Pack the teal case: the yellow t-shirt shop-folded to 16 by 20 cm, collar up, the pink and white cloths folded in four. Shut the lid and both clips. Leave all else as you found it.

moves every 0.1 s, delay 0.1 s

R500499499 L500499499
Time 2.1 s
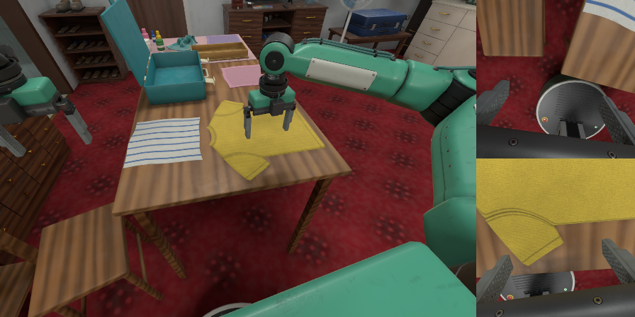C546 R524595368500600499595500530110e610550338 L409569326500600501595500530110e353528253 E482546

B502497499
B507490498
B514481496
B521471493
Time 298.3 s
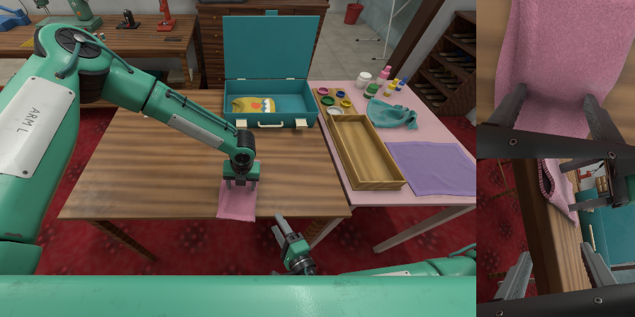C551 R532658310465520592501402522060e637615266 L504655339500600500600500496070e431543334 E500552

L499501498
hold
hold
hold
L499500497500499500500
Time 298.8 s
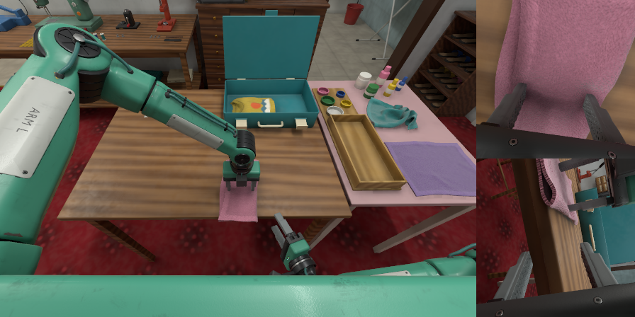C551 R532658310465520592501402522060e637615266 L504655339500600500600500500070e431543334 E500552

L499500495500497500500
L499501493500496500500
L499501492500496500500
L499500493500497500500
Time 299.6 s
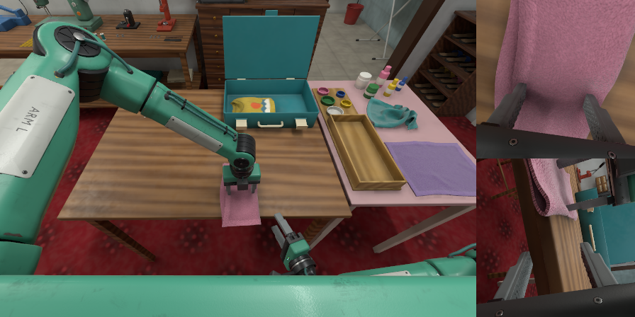C551 R531658310465520592501402522060e637615266 L504655336500600500600500508070e431542334 E500552

R495500499 L498492498500501500500
R491501500500500499500 L498483499501501500500
R488501500 L497479500502502500500
R485501500e488509509 L496480501502502500500
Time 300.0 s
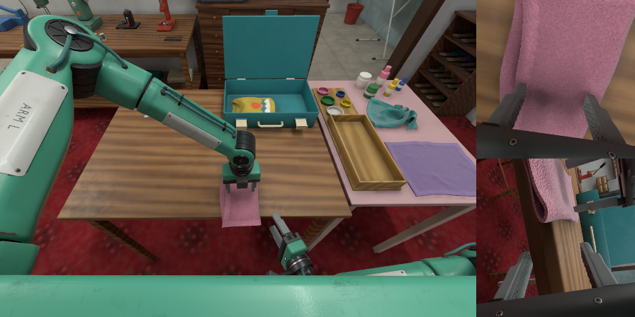C551 R528658310465521592500402522060e634618267 L504649336500600502600500506070e430538333 E500552

R483501500 L495483503503501501500
R481501500 L492486506504501501500
R480501500 L488489509504501500500e492486496
R478500500 L483489512504501500500e486490496
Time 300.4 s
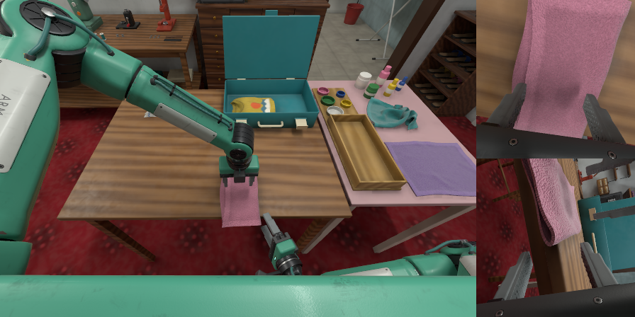C551 R519659311465520592500402522060e628623270 L500643340500600508600500504070e427532332 E500552

R478499499 L478489517505501500500e473501496
R478499499 L473489522505501500500e466505495
R479499500 L467490526505501500500e465503493
R480499500 L463490530506501500500e460509491
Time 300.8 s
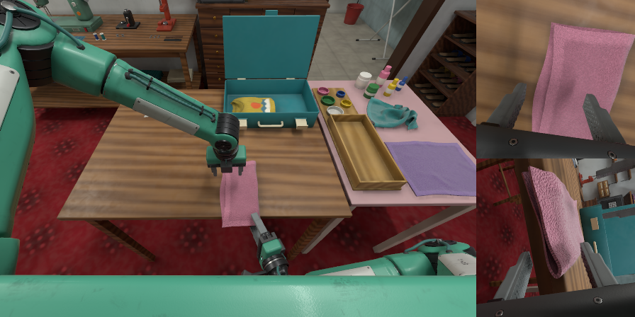C551 R512659311465520592500402522060e620628272 L490639348500599514600500503070e414532329 E500552

R482500499 L460491533507501500500e460509489
R484500499 L458493535507501500500e463505487
R487499499 L458494536507501501500e461512486
R490499499500500499491 L459496536506501501500
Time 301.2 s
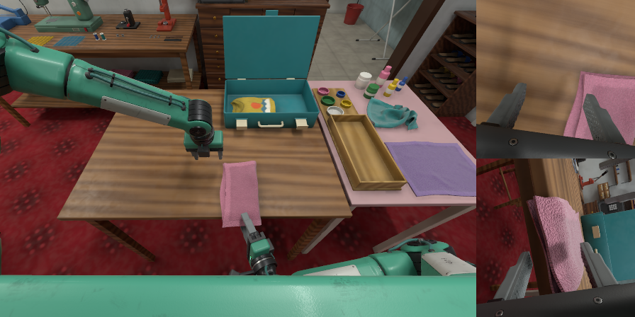C551 R504659311465520592500402522059e614632274 L470636365500597525600500501070e397536324 E500552

R495499499 L459497536506501500500
R499499499500499500490 L463498534506501500500
R501498499 L466499532506500500500e480511490
R500498499500500500490 L467499532505500500500e481518491
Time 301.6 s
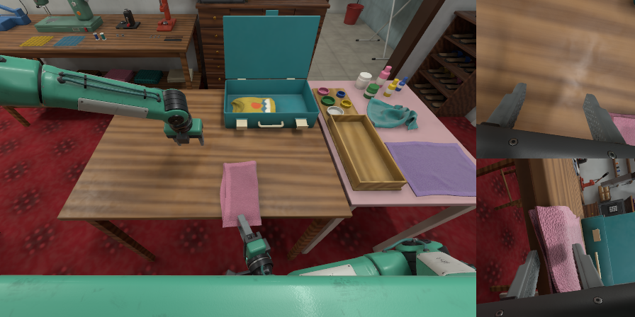C551 R504659311465521591499402522041e613633274 L456635379500595532600500500070e386539318 E500552

R500498499 L466499532505500500500e483514491
R500498499500500500491 L466499532505500501500e490507494
L468500531505500501500e493507496
R500498499500500501494 L470500531505500500500e495506497
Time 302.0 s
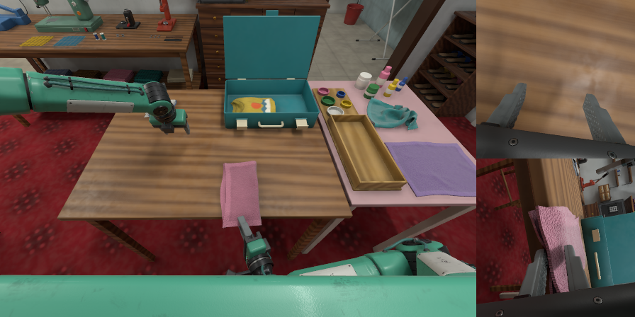C551 R504659311465521591499402522022e613633274 L441635393500592538600500500070e380544315 E500552

R500498499 L469501531505500500500
R500498499500500500494 L470501529504500500500
R501497500 L473501528504500500500
R501498500500500500495 L474501528504500500500
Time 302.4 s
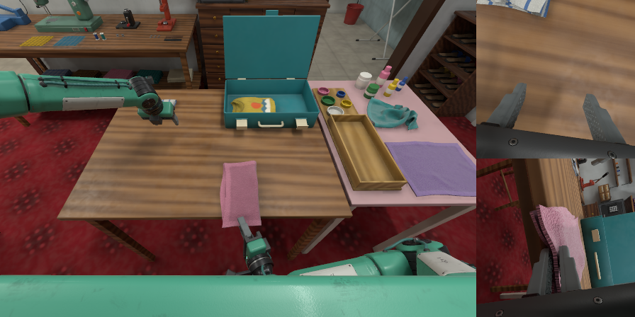C551 R504658311465521591499402522010e613633274 L428636407500590544600500500070e379547314 E500552

R500499499500500500495 L476502526504500500500
L478502524504500500500
L480503522504500501500e506509505
L481503521503500500500e508507506
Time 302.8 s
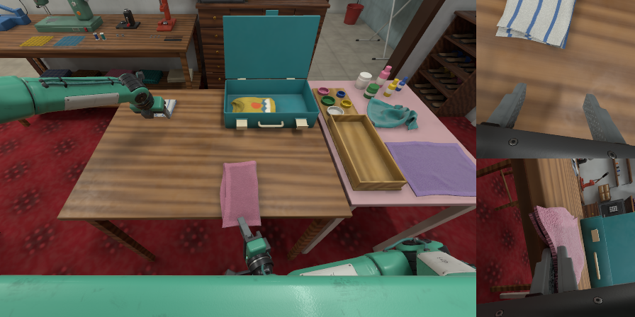C551 R504658311465521591499403522005e613633274 L418638418500588548600500500070e380552315 E500552

R501500500500500500490 L483503519503499500500e507510505
L485503516503499500500e506511505
L487502514502500500500
L489501512502500500500
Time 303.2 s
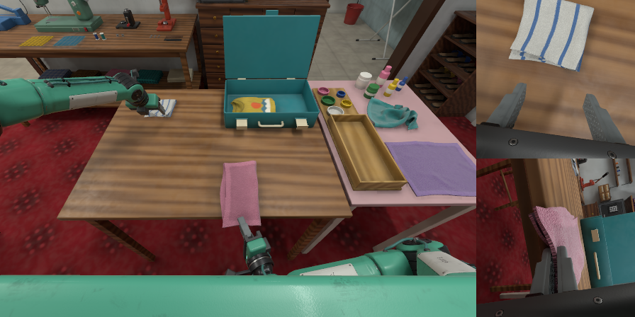C551 R504658311465521591499403522005e613633274 L411640426500586551600499501070e382555317 E500552

L494501507
hold
hold
hold
hold
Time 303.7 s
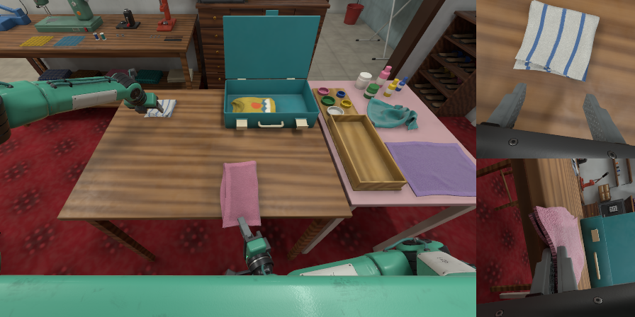C551 R504658311465521591499403522005e613633274 L410640428500585552600500501070e383557317 E500552

hold
hold
L502498499
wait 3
R500496503497500500500
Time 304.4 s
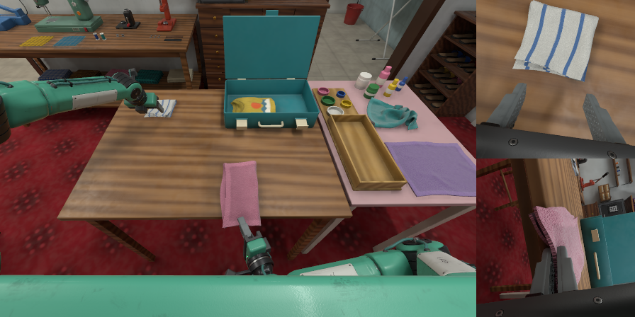C551 R504658311465521591499403522005e613633274 L410640428500585552600500501070e383557318 E500552

R501492506493500500500
R501489508490500500500
R500488508490500500500
R500488508489500500500e501491514
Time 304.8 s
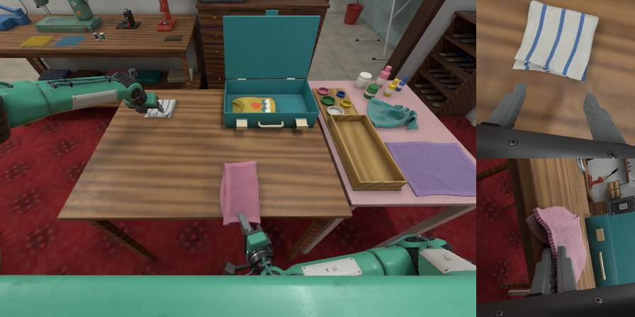C551 R504654314465531588499406533005e614630277 L410640428500585552600500501070e383557317 E500552

R501487509488500500500e501489516
R501486510487500500500e501489517
R500486510486500500500e500488518
R500485511486500500500
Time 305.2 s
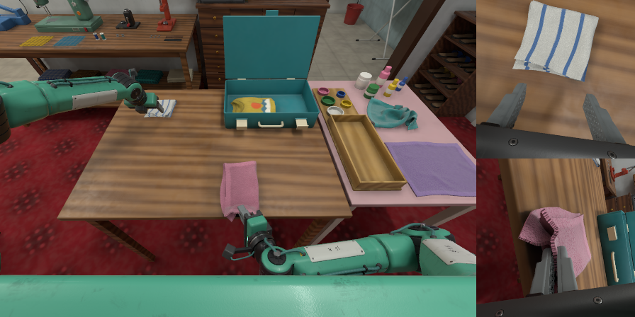C551 R504649318465547581499413549005e614626284 L410640428500585552600500501070e383556317 E500552

R500484512485500500500
R500484512484500500500
R500483512483500500500
R501483513483500500500
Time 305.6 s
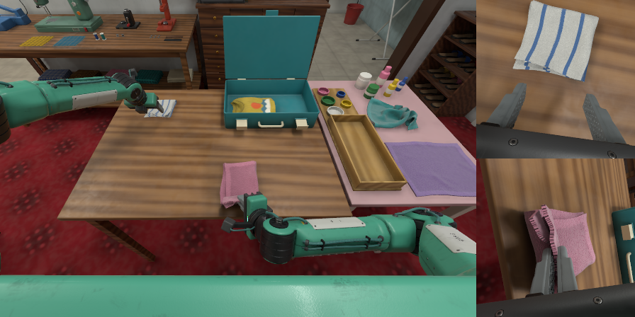C551 R504642324466564569499426568005e613620292 L410640428500585552600500501070e383557317 E500552

R501482513483500500500
R500483513482500500500
R500484513482499500500e497478522
R500487513482499500500
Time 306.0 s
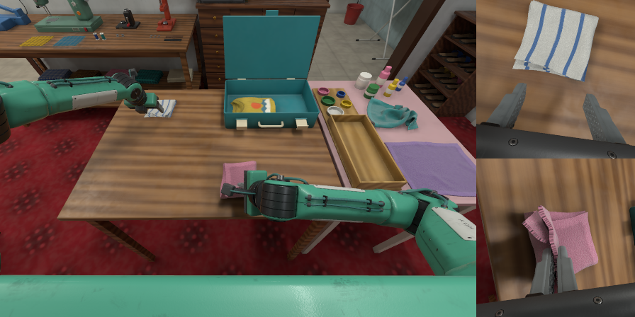C551 R504635330466579551499446584005e612611301 L410640428500585552600500501070e383556317 E500552

R501491514481500500500
R501497513481500500500
R500501514482500500500
R500507514482500500500
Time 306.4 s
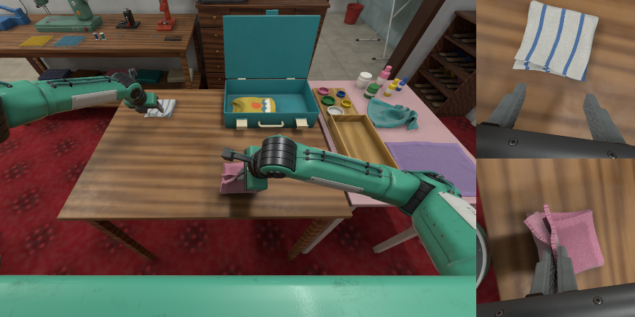C551 R504632336466590527499471596005e610606307 L410640427500585552600500501070e383556317 E500552

R500511514482500500500
R500513514482500500500
R500513514483500500500
R501513513484500500500
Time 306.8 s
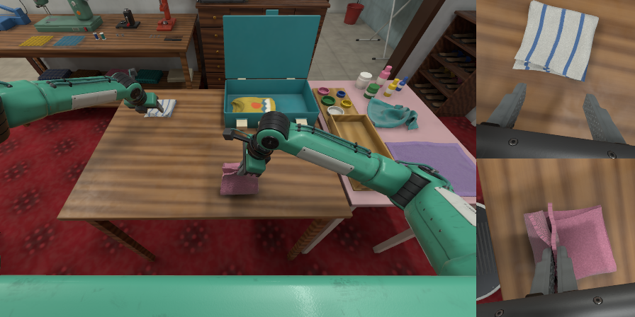C551 R503637343466594502499497600005e606606309 L410640427500585552600500501070e382556317 E500552

R501512513484500500500
R500512512484500500500
R500512512485500500500
R500511511486500500500
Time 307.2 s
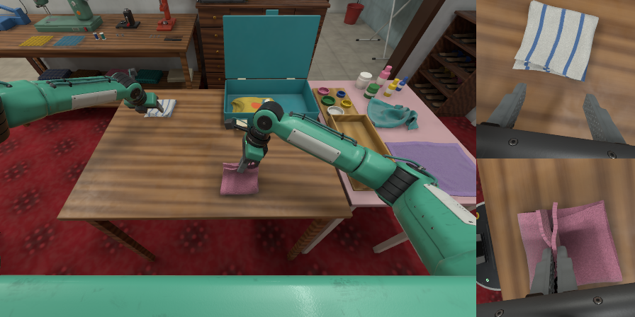C552 R504644350466591477499524597005e599606312 L410640427500585552600500501070e382556317 E500552

R500510511487500500500 L501499498
R501510511488500500500
R501509510489500500500
R500509509
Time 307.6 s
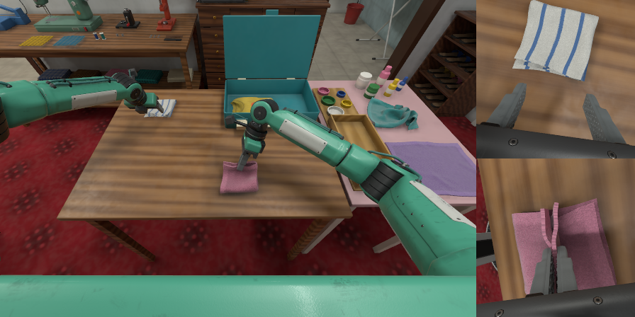C552 R504647354466586462499540592005e592607315 L410640427500585552600500501070e382556317 E500552

R501508508498500499500
R501507507
R501506506
R501504503
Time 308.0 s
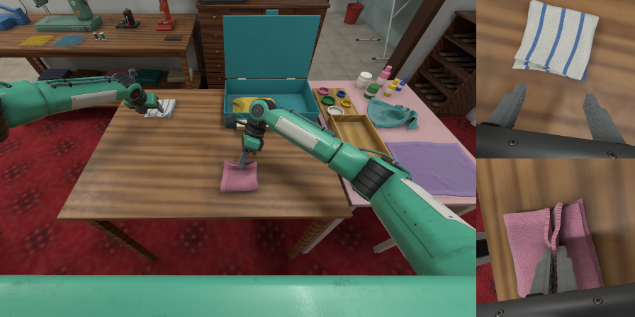C552 R503651358466585459499543590005e588607316 L410640427500585552600500501070e382556317 E500552

R500501501
hold
hold
R501499499
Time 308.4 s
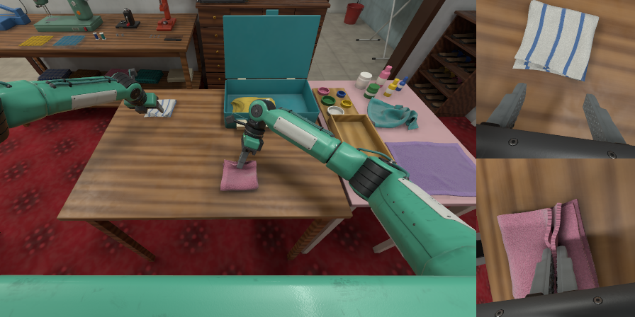C552 R503652359466585459500543590005e588607316 L410640427500585552600499501070e382556317 E500552

hold
R502499499
hold
R502499499
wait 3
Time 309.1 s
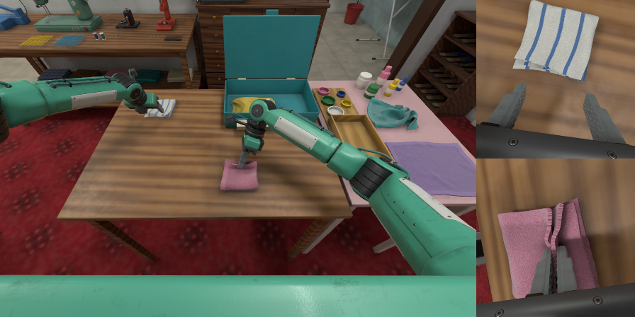C552 R504652359466585459500543590005e588607316 L410640427500585552600499501070e382556317 E500552

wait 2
R500499500501500501510 L500498501
R499499501502500501500 L500498503
R499500501504500500500 L500499504
R500499502506500500508 L500499505
R501499504508500500500 L500499506
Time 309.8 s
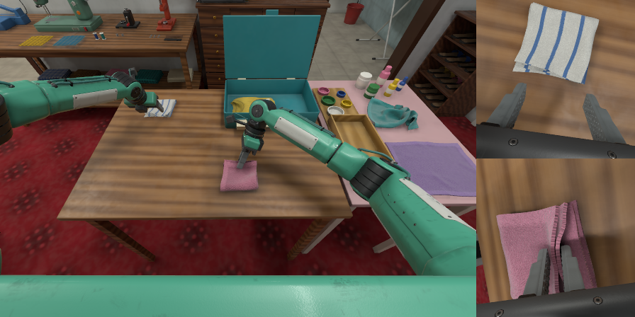C552 R503652360466587464499538593023e589607316 L409640429500585552600499501070e384557318 E500552

R501500507510501500503 L501499506
R501500509512501501500 L500500507501501501500
R501500510513500501500 L500500508501500501497
R501500512513500500500 L500501508500500500500
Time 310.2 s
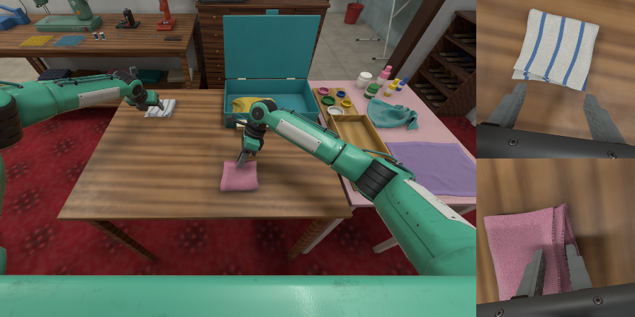C552 R503652363465591477500524597026e593607315 L409641433500585552600500500070e387560320 E500552

R501500513513500500500 L500501508
R500500514513500500500e504496501 L499502508
R500499514511500500500 L500501508
R501494513510500500500 L500502508501500501500
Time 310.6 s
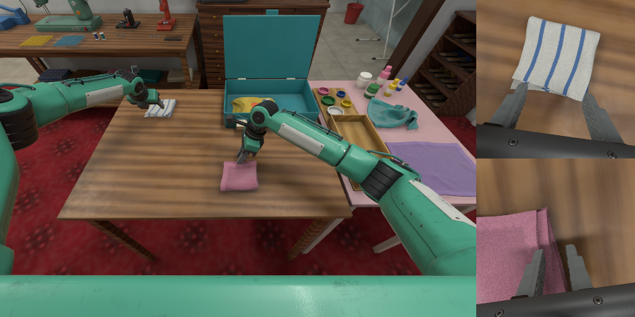C552 R503653369465594495500506600026e595605315 L409642437500585552600500500067e391563322 E500552

R501490510509500500505 L500502508
R501485505506500500500 L501502507
R501482500503500500505 L500502507
R500483492500500498500 L500503506
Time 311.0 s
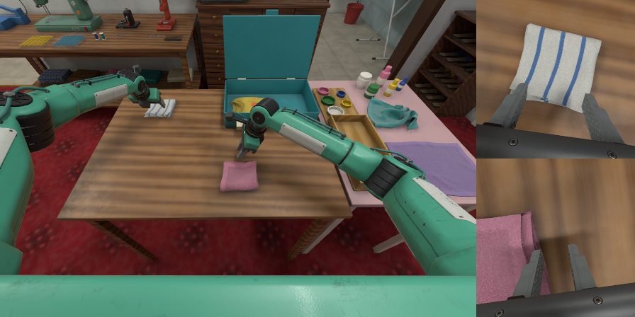C552 R503648373466594505499495600036e596603315 L408644441500585552600500500067e397567324 E500552

R500488485497501494507 L500504505
R500492478496501492500 L500505504
R500496473497500491504 L500504504
R501502471498500491500 L501504503
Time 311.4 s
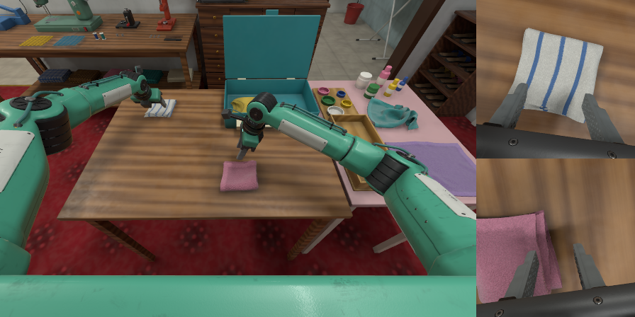C552 R503644366474597501500499600047e596601317 L408646444500585552600500500067e402571326 E500552

R501506472499500491500 L502503502
R501509476499500493500 L501502501
R500509481500500494500 L501502500
R501506489
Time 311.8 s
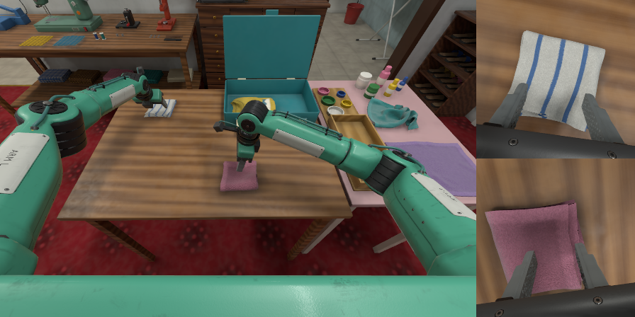C552 R503647356486599500500500600047e594602317 L408648446500585553600500500067e407574327 E500552

R500501496500500499503
hold
hold
hold
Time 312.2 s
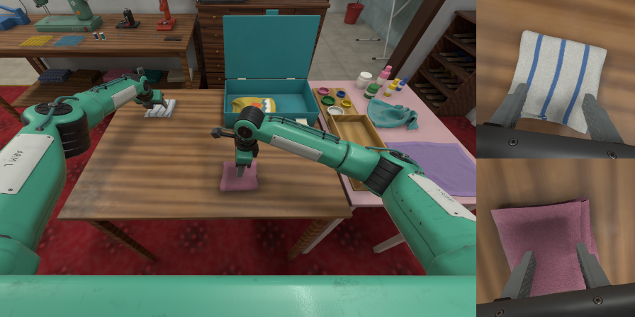C552 R503648354488599500500500600050e594602317 L408649446499585553600500500067e407574327 E500552

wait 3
L501497496
hold
L500497497
hold
